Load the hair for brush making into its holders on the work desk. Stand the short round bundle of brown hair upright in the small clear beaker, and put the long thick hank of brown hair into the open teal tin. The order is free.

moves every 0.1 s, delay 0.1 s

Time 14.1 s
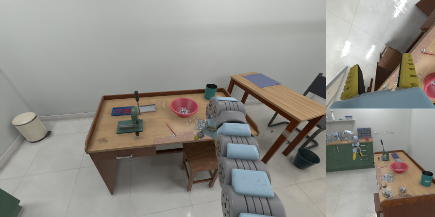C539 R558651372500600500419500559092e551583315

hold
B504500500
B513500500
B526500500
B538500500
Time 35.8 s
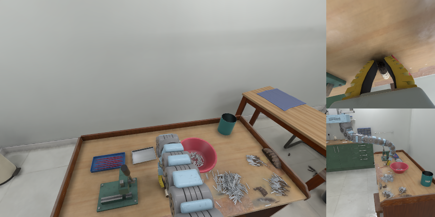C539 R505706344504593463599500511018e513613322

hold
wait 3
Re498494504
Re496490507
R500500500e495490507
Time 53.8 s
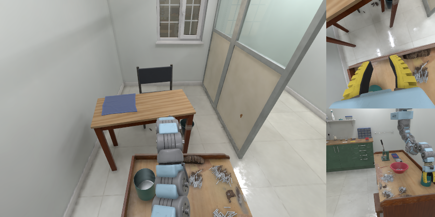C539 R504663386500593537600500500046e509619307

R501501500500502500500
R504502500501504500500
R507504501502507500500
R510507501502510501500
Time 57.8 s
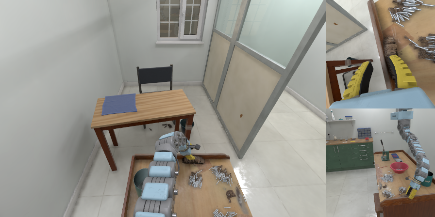C539 R546695387550584523501526403046e501625319

R497496484e490497485
R495491484e489496485
R492492483e487496483
R489496481e484495484
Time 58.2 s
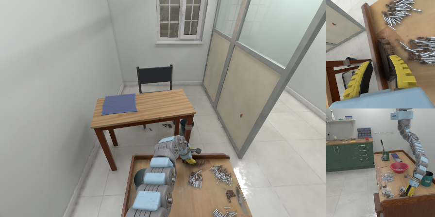C539 R545693380549584523501526403046e497624312

R490500484e486495488
R494502489
R498501494
hold
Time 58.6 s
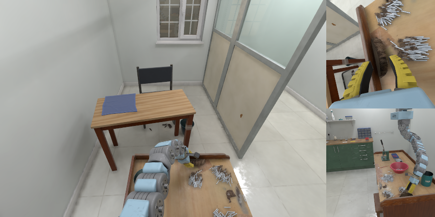C539 R542693374549584523501526403046e492622307

hold
hold
hold
hold
R500503500
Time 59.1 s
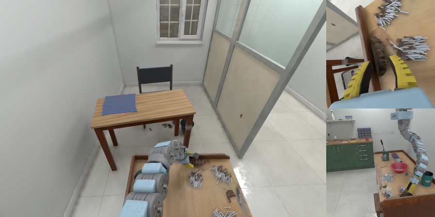C539 R541693373549584523501526403046e491622306

R499507501
R497511501
R496514500
R497514500
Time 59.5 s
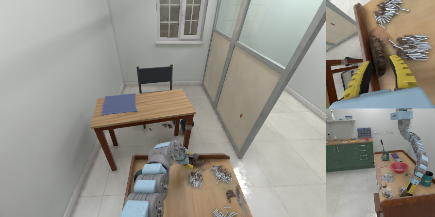C539 R541696374550584523501526403046e491624307

R499512501
R500509502
R500507502
R500504501
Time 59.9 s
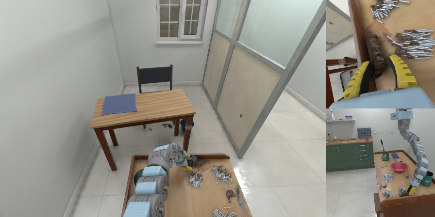C539 R540701374550584523501526403046e492628307

hold
R499501499500500500460
R500500500500500500460
R500500500500500500460
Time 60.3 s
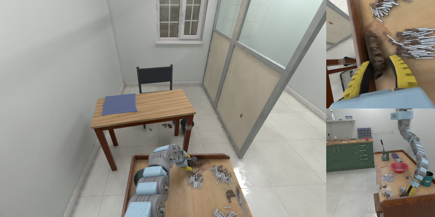C539 R540702374550584523501526403042e492629307

R500500500500500500474
hold
hold
hold
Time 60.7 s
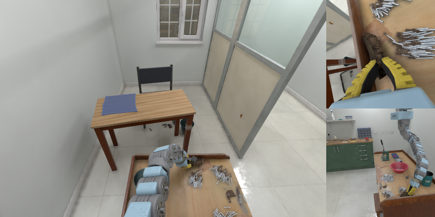C539 R540702374550584523501526403003e492629307

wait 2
Re504508498
Re507512494
R501501499e508512494
Re509512495
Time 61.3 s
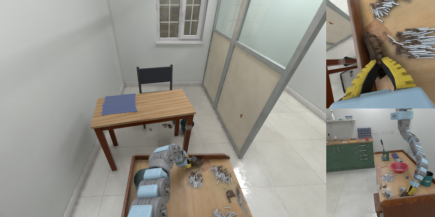C539 R540702374550584523501526403003e494632306

Re509511496
Re509510496
Re509509496
Re509509497
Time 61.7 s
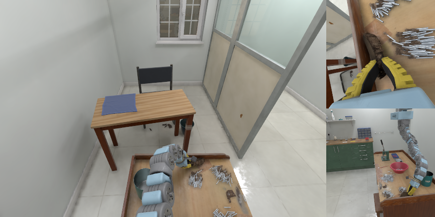C539 R540702374550584523501526403003e498637304

Re509509496
hold
R500497499e505503497
R499492498e507503496
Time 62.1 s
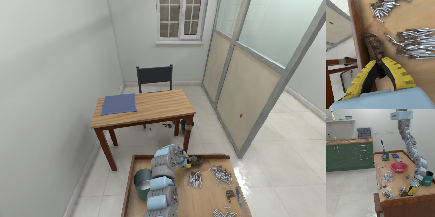C539 R540702374550584523501526404003e501640303

R498482496e508499495
R496472497500500501500
R493466494500501503500
R491463490500502506500
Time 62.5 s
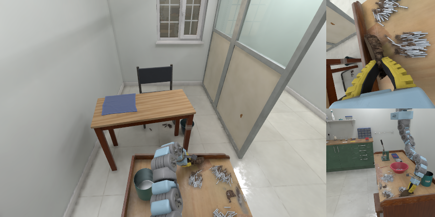C539 R539694373549584524501526404003e505640300

R485465488500503510500e519478495
R479469487500504514500
R476471485500504516500e525478496
R477474484500504517500e527478494
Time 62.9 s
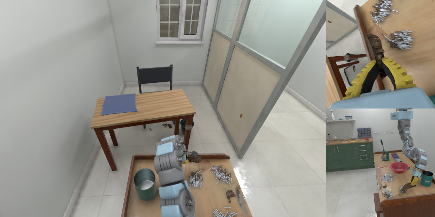C539 R532679367538590523494527404003e514632297

R476475484499505518500e526477495
R476474484499505518500e525474493
R475474484499504518500e525474490
R474474484500504518500e524477490
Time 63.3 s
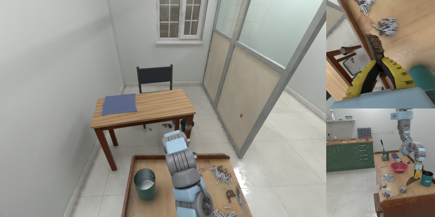C539 R521667360516596522481525405003e526622294

R474474484500505518500e523481491
R474475484500505519500
R473477483500504519500
R472480482500504518500
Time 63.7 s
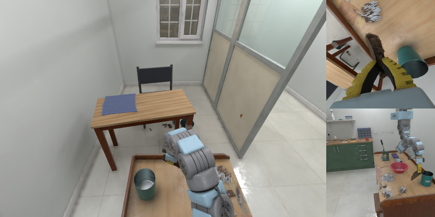C539 R509656352492597523469519407003e537615290

R471483481500504518500
R470485481500504519500
R470487482500504519500
R471490482500504517500
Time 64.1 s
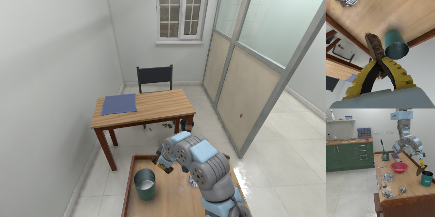C539 R496649343469592525460511409003e545615285

R475492484501503514500
R480494488501502512500
R487496492500502509500
R492497496500501506500
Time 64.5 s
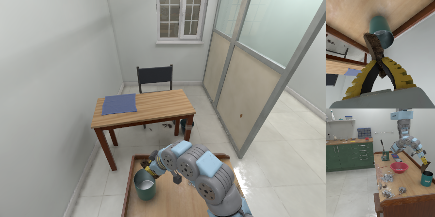C539 R486646336452584527454503411003e549618280

R496498499
hold
R500499500500500501500
hold
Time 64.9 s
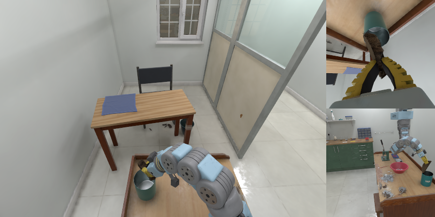C539 R483645335448581528453500412003e549620279

R500500500
R499500501
R497501502
R493503503
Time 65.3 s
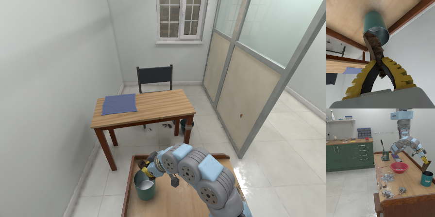C539 R483645335448581528453500412003e550620279

R486507505501500501500
R480510508502500503500
R480515508502500503500
R484521506502501504500
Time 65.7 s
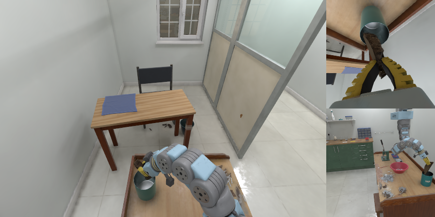C539 R478648337446579528453500412003e545623280

R492528502502501504500
R500533499503500504500
R503531499503500503500
R504529498501501502500
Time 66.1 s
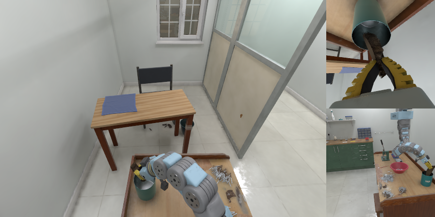C539 R473660339442575531453500412003e543633277

R503524500501501502500
R504522500
R503521500
R502518500
